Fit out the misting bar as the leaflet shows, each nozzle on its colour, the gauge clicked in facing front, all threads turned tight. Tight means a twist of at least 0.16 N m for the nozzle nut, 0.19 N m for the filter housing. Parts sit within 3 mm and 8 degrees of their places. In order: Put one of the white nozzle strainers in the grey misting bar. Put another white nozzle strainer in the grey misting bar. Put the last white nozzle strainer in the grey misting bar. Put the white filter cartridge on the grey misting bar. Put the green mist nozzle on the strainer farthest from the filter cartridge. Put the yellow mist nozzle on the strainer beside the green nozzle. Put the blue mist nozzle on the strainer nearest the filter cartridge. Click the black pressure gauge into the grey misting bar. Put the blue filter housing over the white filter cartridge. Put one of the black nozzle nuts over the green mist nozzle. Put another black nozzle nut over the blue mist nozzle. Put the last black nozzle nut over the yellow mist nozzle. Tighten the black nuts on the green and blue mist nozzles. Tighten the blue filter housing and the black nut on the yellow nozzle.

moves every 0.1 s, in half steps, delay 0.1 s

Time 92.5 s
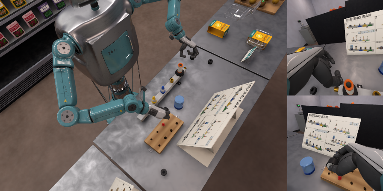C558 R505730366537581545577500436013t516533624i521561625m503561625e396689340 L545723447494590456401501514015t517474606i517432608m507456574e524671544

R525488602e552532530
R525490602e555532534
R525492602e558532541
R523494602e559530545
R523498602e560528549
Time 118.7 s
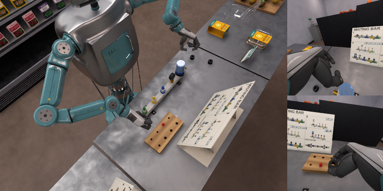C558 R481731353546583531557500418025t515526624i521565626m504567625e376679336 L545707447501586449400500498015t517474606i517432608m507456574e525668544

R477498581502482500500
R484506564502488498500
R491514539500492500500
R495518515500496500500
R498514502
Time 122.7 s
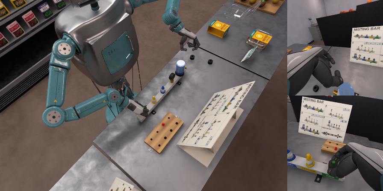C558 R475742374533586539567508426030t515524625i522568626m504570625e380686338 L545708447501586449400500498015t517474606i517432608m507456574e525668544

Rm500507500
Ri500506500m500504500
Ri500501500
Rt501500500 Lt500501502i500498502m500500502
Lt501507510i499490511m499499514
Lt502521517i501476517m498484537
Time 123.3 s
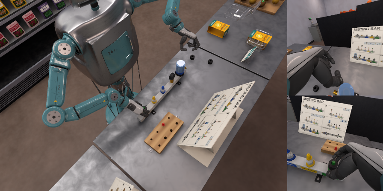C558 R475742374533586539567508426044t515517625i522576626m504577626e380686338 L545708447501586449400500498016t517475607i517431609m507456574e525668544

Lt501531514i502469512m498460546
Lt499530506i505476504m499446534
Lt497518500m500457514
Lt497508499i503496499m500475502
Lm500488500
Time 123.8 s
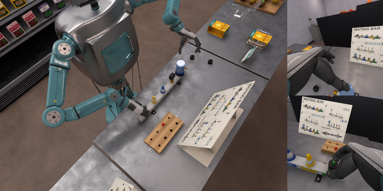C558 R475742374533586539567508426044t515517625i522576626m504577626e380686338 L545708447501586449400500498094t517510623i520395625m504406626e525668544

Li500499500
R498496498 L507500493494498497500t500491502i500504501m500506500
R495486493 L524498478483492491500t500488501i500509500m500511499
R492476488500502500500e492476490 L544498471472482487500t500487501i500513501m500511500
R487468483500506500500 L559496478468466486500t500489500i500510500m500512500
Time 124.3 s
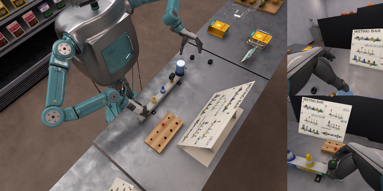C558 R475741373533586539567508426044t515517625i522576626m504577626e379685338 L547707444505583444400503495088t515505625i521401626m504402625e525670543

R483464479500518498500 L561502499469452490500t500489500i500510500m500512501
R481460470499536494500 L556520528478444498500t500488500i500510500m500512500
R480462466497550491500 L545540553487444504500t500489500i500509500m500511500
R482466464497556491500 L529554566497448508500t500497500i500504500m500505500
R486470465497556493500 L516560572502454511500t500498500i500504500m500504500
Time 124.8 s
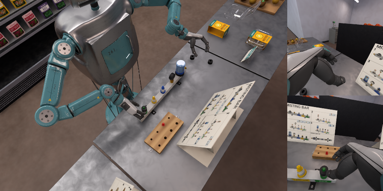C558 R471731366545585529548505412044t515517625i522576626m504577626e375682338 L563710447536568436411504454053t515487625i521418626m504419626e524681538

R488474465497552493500e526518503 L503562572506460511500t500497500i500504500
R490476466497546495500 L494564570508464514500e493506507
R491478470496536497500 L488566569510466514500i500503499m500502499
R492482476496524497500 L484566568512468514500i500501500m500501500
L476566565512472514500
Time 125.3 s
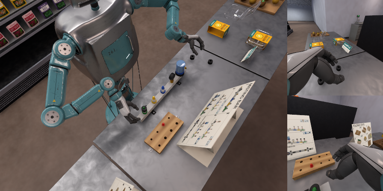C558 R468724356557582504505501400044t515517625i522576626m504577626e380686338 L564727467548575456434498425044t516483625i521424626m504424625e521684540

R499498496 L473566562512474514500i500499500
L473568560511474516500
L474564554512478514500
L481552539508484510500
L490540523505490507500
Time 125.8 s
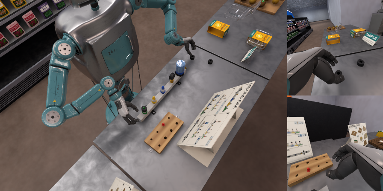C558 R467723354557582501501500400044t515517625i522576626m504577626e380686338 L557746484546585475454499411044t516483625i521423625m504424626e517688542

L501528506503496505500
L506518499
L505508497
hold
hold
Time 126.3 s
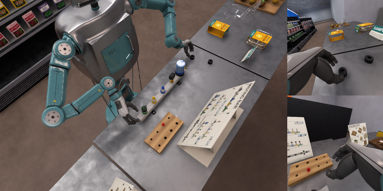C558 R467723354557582501501500400044t515517625i522576626m504577626e380686338 L557753487544587480458500409044t516483625i521423625m504424626e516691541

L504506499
L509514495
L511520494
L511520494
L511520496
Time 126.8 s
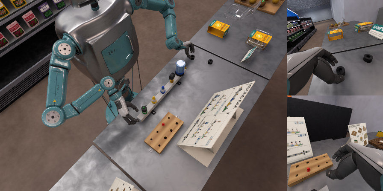C558 R467723354557582501501500400044t515517625i522576626m504577626e380686338 L559756486544587480458500409044t516483625i521423625m504424626e516693540

L511520496e491518494
L509518495e487520494
L505514497e489516496
hold
hold
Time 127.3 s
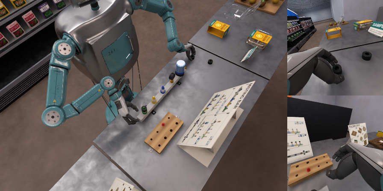C558 R467723354557582501501500400044t515517625i522576626m504577626e380686338 L561760485544587480458500409044t516483625i521423625m504424626e514697538

hold
Lt500495500i500505500m500505500
hold
Lt500495500i500505500m500506500
Lt499495500i500505500m500506500
Lt499495500i500505500m500506500
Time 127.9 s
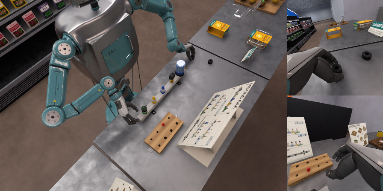C558 R467723354557582501501500400044t515517625i522576626m504577626e380686338 L561760485544587479458500409033t516478625i521429625m505430626e513697538

L502500500t500495500i500505500m500506500
Lt500500499i500505500m500501500
Li500505500
Lt500494499i500502499m500503499
Lt501488498i500503498m500504498
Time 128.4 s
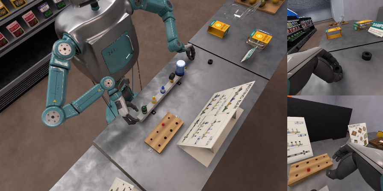C558 R467723354557582501501500400044t515517625i522576626m504577626e380686338 L561760485544587480458500409028t515477624i521435626m504434626e514697538

Li500502499m500504499
Lt501489498i500505499
Lm500505499
Lm500506498
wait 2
L498486500e493502505
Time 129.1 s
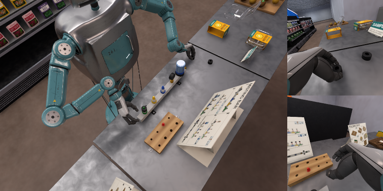C558 R467723354557582501501500400044t515517625i522576626m504577626e380686338 L561760485544587480458500409025t515474624i521434625m504434626e514697538

L498468498500502500500e492500509
L496444487499508504500
L494424475498516510500
L488412463498526512500
L484410454498532514500
